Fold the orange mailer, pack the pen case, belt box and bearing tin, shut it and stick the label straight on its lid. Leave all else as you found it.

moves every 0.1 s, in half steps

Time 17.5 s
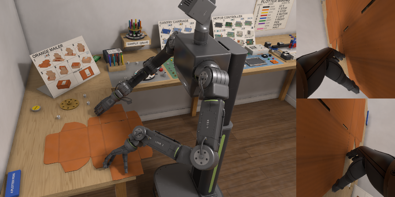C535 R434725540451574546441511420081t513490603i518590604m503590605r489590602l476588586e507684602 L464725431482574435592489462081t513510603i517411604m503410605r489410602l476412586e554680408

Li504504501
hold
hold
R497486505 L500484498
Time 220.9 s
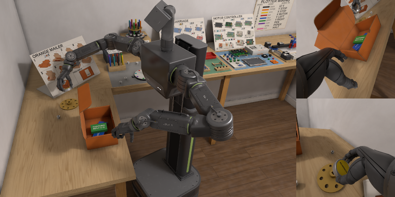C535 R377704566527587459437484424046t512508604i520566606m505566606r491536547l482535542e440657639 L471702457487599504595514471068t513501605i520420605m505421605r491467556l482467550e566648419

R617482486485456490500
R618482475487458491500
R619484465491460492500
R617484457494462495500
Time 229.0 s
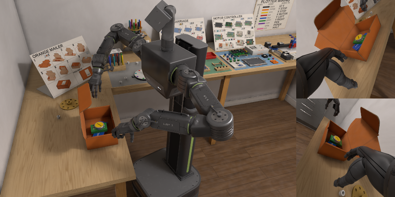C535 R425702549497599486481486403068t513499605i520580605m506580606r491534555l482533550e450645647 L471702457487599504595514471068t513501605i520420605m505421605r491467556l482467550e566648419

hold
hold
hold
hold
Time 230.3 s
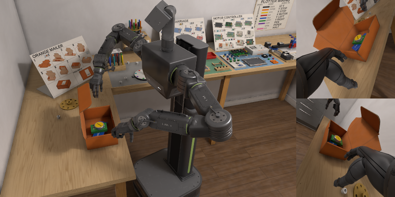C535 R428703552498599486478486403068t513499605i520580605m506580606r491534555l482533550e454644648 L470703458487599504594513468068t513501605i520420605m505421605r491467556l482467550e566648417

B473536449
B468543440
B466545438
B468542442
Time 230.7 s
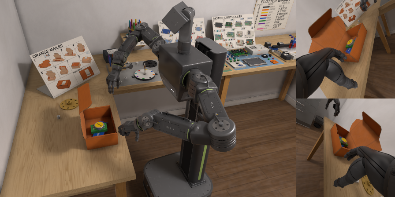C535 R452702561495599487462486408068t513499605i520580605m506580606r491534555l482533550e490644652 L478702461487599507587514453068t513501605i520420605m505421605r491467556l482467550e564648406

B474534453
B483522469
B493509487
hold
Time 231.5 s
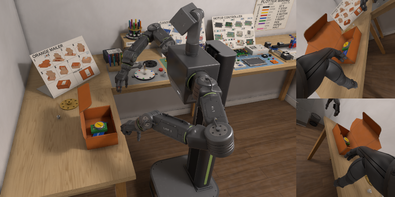C535 R462702563494599487456486411068t513499605i520580605m506580606r491534555l482533550e512644651 L480702462488599507583514447068t513501605i520420605m505421605r491467556l482467550e561648399

hold
hold
hold
hold
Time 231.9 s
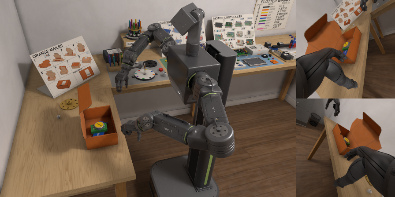C535 R461702563494599487456486411068t513499605i520580605m506580606r491534555l482533550e512644651 L480702462488599508583514447068t513501605i520420605m505421605r491467556l482467550e561648399

hold
hold
E509499
E534495
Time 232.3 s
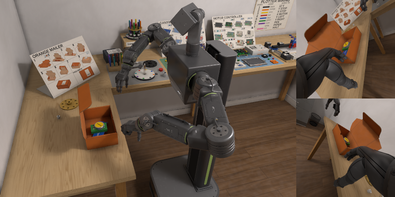C535 R462702563494599487456486411068t513499605i520580605m506580606r491534555l482533550e512644651 L480702462488599508583514447068t513501605i520420605m505421605r491467556l482467550e561648399

E568489
E601483
E624479
E631478
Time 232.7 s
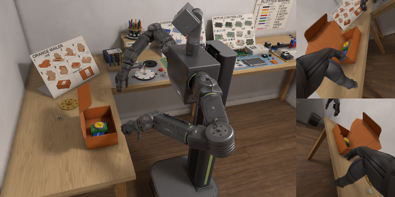C535 R462702563494599487456486411068t513499605i520580605m506580606r491534555l482533550e512644651 L480702462488599508583514447068t513501605i520420605m505421605r491467556l482467550e561648399

E620480
E594484
E557490
hold
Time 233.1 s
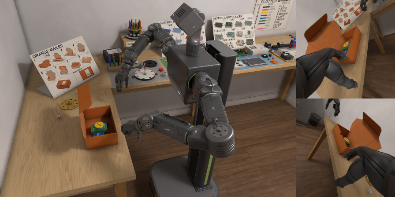C535 R462702563494599487456486411068t513499605i520580605m506580606r491534555l482533550e512644651 L480702462488599508583514447068t513501605i520420605m505421605r491467556l482467550e561648399

hold
hold
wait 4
Lt500504499i500494498m500497499r500500501
Lt500515497i499484494m500488497r499498514l500501506
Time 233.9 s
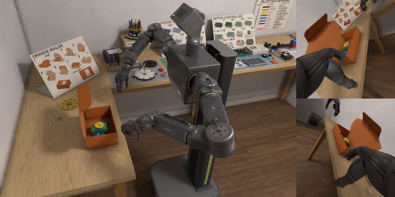C535 R462702563494599487456486411068t513499605i520580605m506580606r491534555l482533550e512644651 L480702462488599508583514447070t513502605i520419605m505420605r491467556l482467550e561648399

Lt500524491i498477490m499482494r497475537l499493526
Lt500525486i498478488m498476489r497440537l495462538
Lt498517488i498484489r499430519l491431518
Lt499508492m499487491l490435496
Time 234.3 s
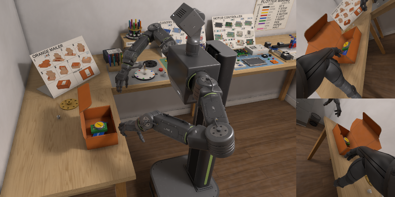C535 R462702563494599487456486411068t513499605i520580605m506580606r491534555l482533550e512644651 L480702462488599508583514447081t513528593i518394593m504396596r488417598l478434590e561648399

Lt500503496m500493495l496461481
Lm500496497r500488494
Lr500493496l501496494
Rt500496499i500506498m500503499r500500502
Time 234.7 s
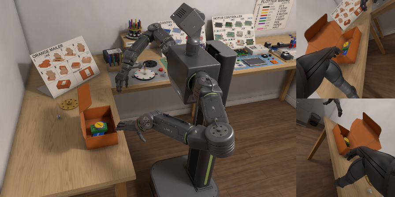C535 R462702563494599487456486411068t513499605i520580605m506580606r491534555l482533550e512644651 L480702462488599508583514447081t513531589i517390589m504390591r489390589l474396571e561648399

Rt500485496i499517493m499512496r500502515l501499506
Rt500476491i498523490m499518494r497525538l499507527
Rt500475486i498524486m498524489r497559537l495538537
Rt499484489r497572517l491568517
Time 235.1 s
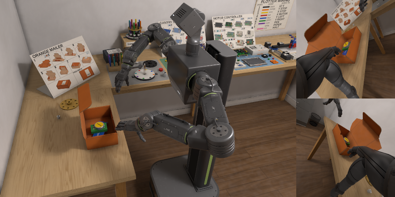C535 R462702563494599487456486411081t513477597i519602596m504597600r489554592l481539577e512644651 L480702462488599508583514447081t513531589i517390589m504389591r489389588l474396572e561648399

Rt500492492i499508494m499513492r500554497l492565494
Rt500497496m500507495r502522493l497539481
Rm500504497r501510495
R492496498499502498500t500503503i500497503m500496504r501499502l503496504 L499498498500496500500t500497503i500503503m500503503r500503503l502504504
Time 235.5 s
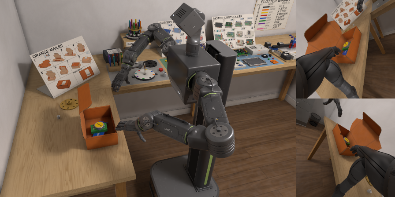C535 R462702563494599487456486411081t513469589i518610590m504610591r489607590l474604571e512644651 L480702462488599508583514447081t513531589i517390589m504389591r489389588l474396572e561648399

R456480486492508492500t500509507i500491507m500489508r500492507l502493508 L490492489502484501500t500492507i500509507m500509507r500509507l502508509
R414464473484516483500t500511509i500488509m500487509r500487509 L478486480504468501500t500489509i500511509m500512509r500512509l502512510
R386452462479520478500t500510507i500487509m500487508r500487508l501492507 L470482471506458502500t500490507i500511508m500512508r500513509l500511509
R376448459477522477500i500488508m500488507r500487506l501489508 L466482470506454500500i500511507m500512507r500512508l500510507
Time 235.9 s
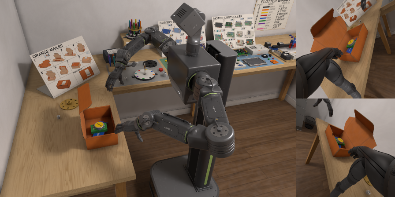C535 R450698559501598481448484416081t513479598i518599599m504598601r489597598l476596580e504651648 L477701459487599508590515460081t513521597i517400598m504401599r490400597l476408583e561648399

R376448459475524477500t500504502i500488506m500488504r500488504l501490507 L467480469506454500500t500496502i500512507m500512506r500512505l500509506
R378448460475524477500t500505502i500486504m500488502r500489502l500491506 L467478469507454498500t500496503i500512506m500511504r500513503l501509505
R380448460476526475500t500506503i500487502m500489501r500490501l500492504 L465476468507454496500t500494503i500512503m500511502r500512501
R384450461474526474500t500507504m500488501r500488500l500494503e419526431 L463478468510454494500t500493504i500511502m500511501r500512500l501508503
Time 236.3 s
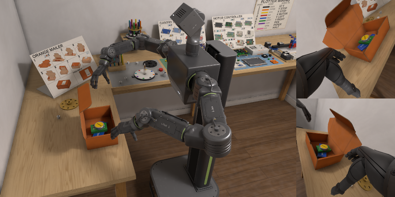C535 R429689552512593466435482426081t513486601i518582605m504583605r490583602l477584588e489659638 L471697453487599508598514486081t513515601i517415605m504414605r490416602l477419589e558647399

R392456463474528472500t500508503i500491500m500487500r500488500l500493503 L460476465513454491500t500492503i500511500m500512500r500512500l500511503
R403462466472528472500t500511502i500488500m500488500r500489500l500497502 L456476464515456490500t500489503i500510500m500512500r500512500l500510502
R419468470472528472500t500512501i500487500m500488500r500488500l500493502 L451472464518460488500t500489502i500510500m500512500r500513500l500511501
R432472476472528474500t500511500i500487500m500489500r500490500l500489501 L447470467521462489500t500489501i500510500m500512500r500512500l500504500
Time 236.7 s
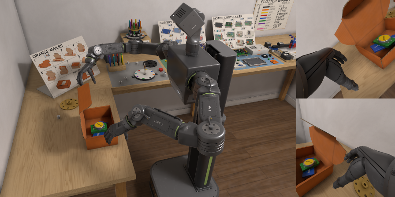C535 R412682545521584449421484440058t513498605i518569605m504568605r490568602l477577591e478662627 L463693447490599514599508514063t513504605i517428606m504429605r490431602l477431592e552646400

R449480480472530472500t500510499i500495500m500495500r500495500l500488501 L442468470528468489500t500489500i500510500m500510500r500505500l500503500e456484509
R463486484474530472500t500512500i500495500m500496500r500497500l500491499 L439468473534474490500t500490500i500504500m500505500r500504500l500503500e461484508
R474490487472528472500t500513500r500498500l500498499 L436468477540482496500t500491500i500505500m500503500
R480494489472528472500t500502500i500499500m500499500l500498500 L437468481543488501500t500490500l500503500
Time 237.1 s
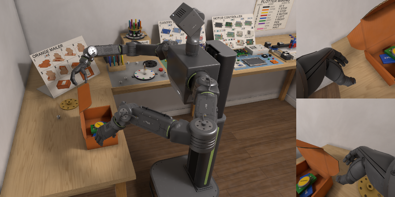C535 R404679542524570433410490457038t513511604i518561605m504561605r490562602l477564592e475664623 L453688443493595531595497530042t513492605i517436606m504438605r490438602l477436592e546644401

R484494490472528472500t500505500i500496500m500498500 L438472486546492506500t500498500i500502500
R486496490476526475500t500502500i500499500m499500500l500498500 L442474491545498508500t500496499i500504499m500502499
R491498494482518483500t500505500 L446476494544500514500t500497500i500501500m499500500
Ri500499500m500500499 L449478497543502518500t500496500i500502500m500501500
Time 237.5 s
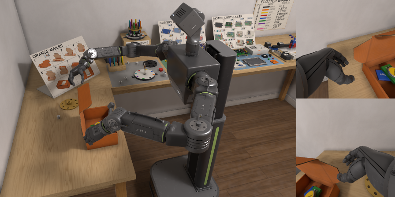C535 R401678539523556420404499471033t513515604i518560605m503560605r490561602l477563592e475665623 L442683442489583555595492531033t513486605i517441605m504440605r490439602l477437592e541645402

R502498499t500508499i500497499m500498499 L451478497542502519500t500492499i500503499m500502500
Rt500502500i501500500m500499500 L452480500542504521500t500498500i501500500m500501500
Ri500502500m500501500 L455482498541502523500t500499500i500498500m500499500
Rm500501501 L459484499537502524500
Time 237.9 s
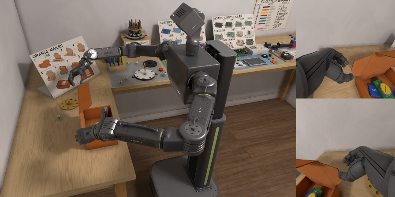C535 R401678539523554419404499473028t513519604i518559605m503560605r490561602l477563592e476666623 L433679442482565574596496528029t513482604i518441605m503441605r490439602l477437592e538651403

L471490499526500517500
hold
hold
L504498501
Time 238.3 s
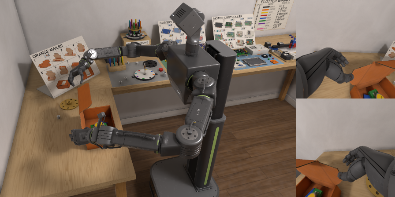C535 R401678539523554419404499473029t513518604i518560605m503560606r490561602l477563592e476666623 L429678442477554581596500527030t513482605i517439605m503439605r490439602l477437592e536655404

hold
hold
hold
R500498500 L501498502
L503498503
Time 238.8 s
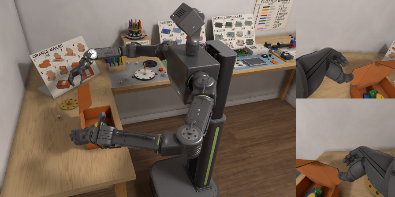C535 R401678539523554419404499473029t513518604i518560605m503560606r490561602l477563592e476666623 L429678442477554581596500527030t513482605i517439605m503439605r490439602l477437592e536655404

hold
R502500501
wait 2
R502500499 L501500504
R506506487 L498508514
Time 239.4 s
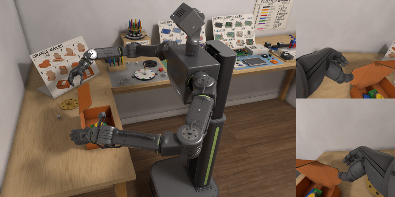C535 R401678539523554419404499473029t513518604i518560605m503560606r490561602l477563592e475666623 L429678442477554581596500527030t513482605i517439605m503439605r490439602l477437592e536655404

R511516476 L495516528
R513522466 L492522537
R514526462 L492524539
R514526462 L491524541e479500509
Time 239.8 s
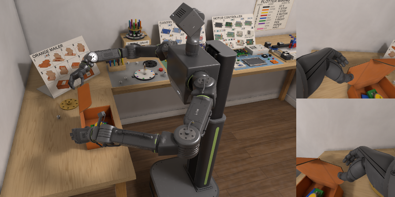C535 R402681534523554419404499473029t513518604i518560605m503560606r490561602l477563592e475667621 L427681448477554581596500527030t513482605i517439605m503439605r490439602l477437592e534656405

R514524464 L492524537
R511514476 L495514528
R507506487
hold
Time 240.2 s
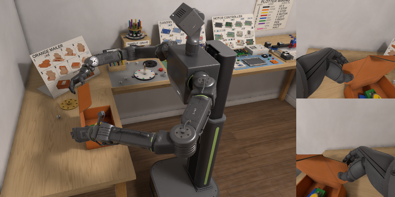C535 R404684529523554419404499473029t513518604i518560605m503560606r490561602l477563592e474669619 L426685453477554581596500527030t513482605i517439605m503439605r490439602l477437592e532656406

hold
hold
Rt500503500i500498500m500496500r500497500l500497500 Lt500497500i500503500m500503500r500502500l500501500
Rt500505500i500496500m500494500r500495500l500495500 Lt500495500i500505500m500505500r500505500l500504500
Rr500495500l500495500 Lt500495500m500505500
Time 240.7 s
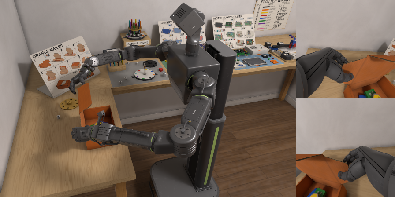C535 R404685529523554419404499473025t513520604i517559605m503557606r490559602l477560592e474669619 L426684453477554581596500527026t513480605i517442605m503442605r490441602l477438592e532656406

Rt500504500i500496500m500494499r500495500l500495500 Lt500495500i500505500m500505500r500505500l500504500
Rt500504500i500496500m500494499r500495500l500495500 Lt500496500i500505500m500505500r500505500l500505500
Ri500496500m500495500r500495500l500495500 Lt500496500i500505500m500505500r500505500l500505500
Rt500504500i500496500m500496500r500495500l500495500 Lt500495500i500505500m500505500r500505500l500506500
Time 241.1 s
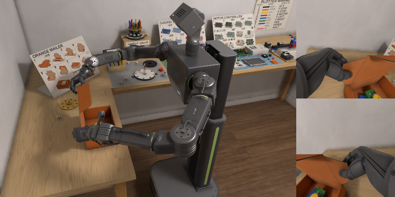C535 R404684529523554419404499473014t513525604i517554605m503550605r490552602l476554592e474669619 L426684453477554581596500527015t513475605i517448605m503448605r490447602l477444592e532656406

Rt500504500i500496500m500496500r500495500l500495500 Lt500495500i500505500m500505500r500505500l500506500
Rt500504500i500496500m500495500r500495500l500495500 Lt500495500i500506500m500505500r500505500l500506500
Rt500504500i500496500m500495500r500495500l501495500 Lt500495500i500506500m500505500r500505500l500506500
Rt499504500i500496500m500495500r500494500l501495500 Lt500495500i500506500m500505500r500505500l500506500
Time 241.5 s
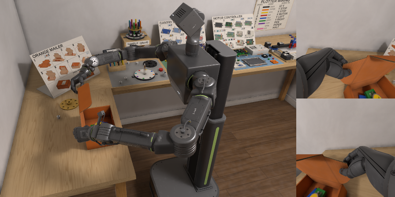C535 R404684529523554419404499473005t513529605i517549605m503545605r490546602l476548592e474669619 L426684453477554581596500527003t513469605i517454606m503454605r490453602l476451592e532656406

Rt499505500i500495500 Lt500495500m500505500r500505500l500505499
Rt499500500i500495500m500499500l500497500 Lt500495498i500504498m500501499r500507500l501506499
Ri500495500 Lt501486495i500507497m500502498
Rt501507498i500498499m500497499r500498499l500496500 Lt502478490i499511495m500504497r500503499
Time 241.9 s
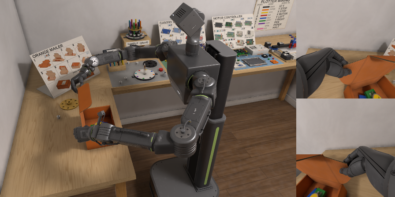C535 R404684529523554419404499473002t512530605i518544606m503543606r489543603l477544592e474669619 L426684453477554581596500527000t513468605i517457605m503456605r489458603l477458591e532656406

Rt502517494i500495497m501496498r500498499 Lt503476489i499511495r501504498
Rt503524490i499492495m501493497r501497498 Li499512495m500505498r501505498l500501500
Rt502523490i499491495m501493496r501496498 Li500513495r501505498
Rm500492496 Lt502478490
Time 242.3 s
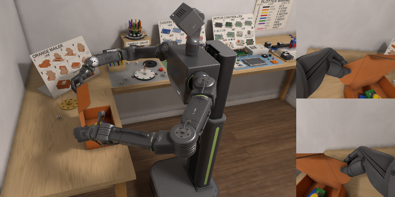C535 R404685529523554419404499473000t513533604i517544604m504543606r490542602l477541592e474669619 L426684453477554581596500527000t513467604i517456606m503457605r489458603l477459591e532656406

R502498501i500490496r500497498
hold
hold
R502498501501502498500 L503498503500498500500
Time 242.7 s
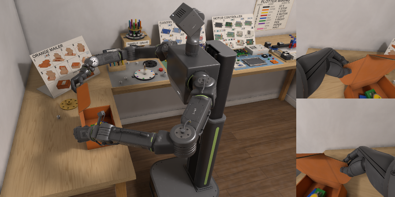C535 R404685529523554419404499473000t513533604i519544605m502543605r489542602l477541592e474669619 L426685453477554581596500527000t514467605i520457606m503457605r489459603l477460591e532656406

R504500501502516499500 L504500501498484499500
R508500502502530499500 L508502502498470499500
R512500503500536500500e510474525 L510502503500464500500i496513494m501504498r501505498
R512502501500536500500 L513502507502466501500
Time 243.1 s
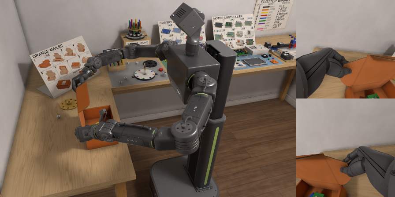C535 R404685529512555417401500486000t513533604i519543605m502543605r489543602l477541592e475666622 L426685453467555576592500540000t514467605i520457606m503457605r489458603l477460591e533649405

R510502501500534500500 L511502507502466501500
R511502499500538500500 L509500506502462501500i496513494r502506497
R511502499498542499500 L507500506500456500500
R513502499498546499500 L509500506500454500500
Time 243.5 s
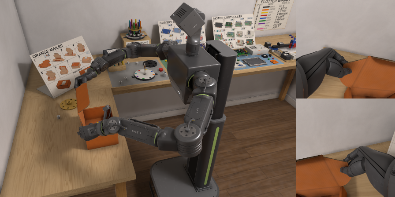C535 R406684529494555417400500507000t513533604i519543605m502543606r489544602l477541592e477667624 L428685453452555568582500558000t514467605i518457606m503457605r490457603l477460591e536654404

R517502498498546499500i498491496m502491495 L512500509502452501500
R526502496500546500500e499534481 L519500515502452501500
R535500493500542500500 L526500526502456501500
R547500486500534500500 L533498538502466501500
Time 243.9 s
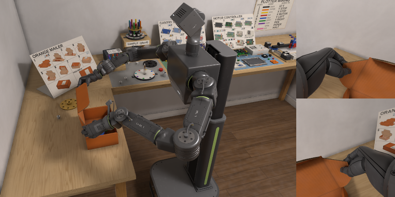C535 R409684529472555421405499532000t512533604i518543605m503543606r489545602l477541592e478673622 L430684455435555553563500577000t513467605i517457606m503456605r490456604l477460591e534660406

R554500475498524499500 L533498548502478501500t501478490i499512495r501509495e473514516
R553498462 L526498559502488501500e466510518
R546500450499506498500 L514498564i499514494r501505497
R534500441i498489495r501500500 L501500566i499516493m500503499r500502499
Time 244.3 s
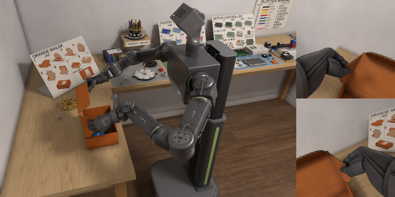C535 R416684525463554424410499543000t514533604i518546605m503543605r490540600l477541592e477677618 L434684463429554546554500584000t514466604i517454607m503456605r490462601l477460591e530662408

R526500441t500521491i499488495 L491500564
R519504453t500521490i499485494m501491496r500501501 L491502549t500479490i501519493m501508497r500499500
hold
R508506479
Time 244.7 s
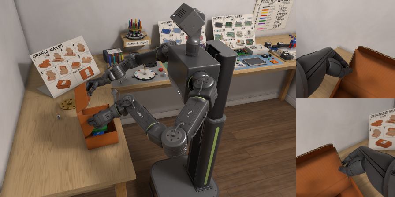C535 R419683520461554426411498546007t518532605i516555607m501548607r490541601l477541592e474679612 L434683469428554543552502585007t517467605i513447608m502449607r490461600l477460591e524664411

hold
hold
hold
R495506505499488496500t498521491i501479493m503488495l499501500e505486520 L499506496t498486495i502516496m501508497
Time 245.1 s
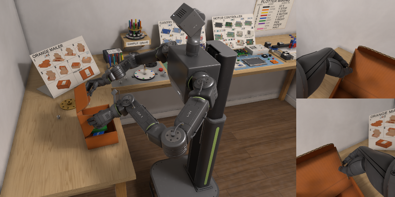C535 R419683519460554426411498546007t518533605i516556607m500549608r490541601l477541592e474679612 L434683469428554543552502585007t518467605i514447608m502449608r490461601l477460591e524664412

R483506525499484496500t496508496i501489496m503497497r499509501l498507501 L504504476t500498500i501502500m500501500
R478500544499482496500t495490500i502505499m502510499r500516501l498518501 L513500458502510499500t500501500i500499500m500499500r500499500l500499500
R483490556499484498500t495480500i502513498m500517499r500519501l500521501 L525490451t500502500i499498500m500497500r500498500l500498500
R500474564t496476501i501514499m501516499r500518500l502516500 L540476449t500503500i499497500m500496500r500497500l500497500
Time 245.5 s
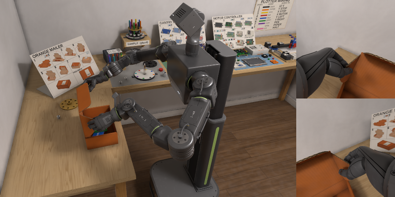C535 R416683526467555423408499539026t513522604i518561606m502559606r490557602l475559593e477675619 L436682462430554546555501583008t517468605i514448608m502448607r490459601l477459591e531662408

R514462566500492500500t499486500m501510499l501510499 L549462455502504499500t500504500i499495500m500496500r500497500l500497500
R508460550501482498500i500502500l501507499 L534462466501516498500t499508500i499488499m500494499r500492500l499491500
R493466527501468498500 L509466473501530498500t497512500i501488499m501491499r500483501l499484501e544464481
R477472510501458498500 L487472478499542498500t497516500i503488498m501488499r500480501l500479501e533464486
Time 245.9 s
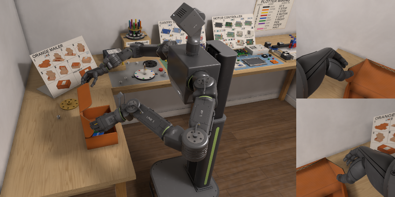C535 R416677534478555420404500527041t513512604i518566605m503566605r489566602l476567592e482668629 L441677456436555554564500577026t516478605i514438607m503440606r490447601l476446592e541657403

R470474504501456498500 L478474480501546498500t497512500i504493498m501492499e523466490
R470474504501454498500 L478476482501548498500i503497499r499491501l501490499e512464493
R472476505501454498500e486466496 L480478482501546498500e502468494
R474480505500454500500 L480482482501546498500t499501500i501501500
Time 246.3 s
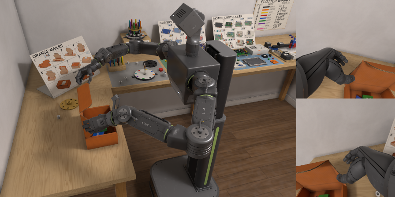C535 R412673534501556417400502500041t513512604i518566605m503566605r489566602l477568592e481662630 L437673454454556569583498556041t514487605i517434606m503434606r489435602l477433592e544651401

R472486503500456500500 L478486482500546500500r500499500l500499500
R473496501500456500500 L476496481500546500500
R471504499500454500500 L476502481500546500500
R473512499500452500500 L477510484500546500500
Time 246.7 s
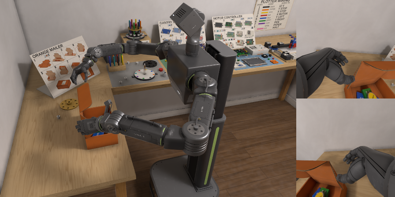C535 R407673535523556420404502474041t513512604i518566605m503566605r489566602l477568592e477662625 L433673450475556579595498532041t513488605i518434606m503434606r489434602l477433592e540649402

R475518500500452500500 L479516486500546500500
R475522500500454500500 L480524489500548500500
R475528500502454501500 L478526488500548500500
R474530497502454501500 L478530488500548500500
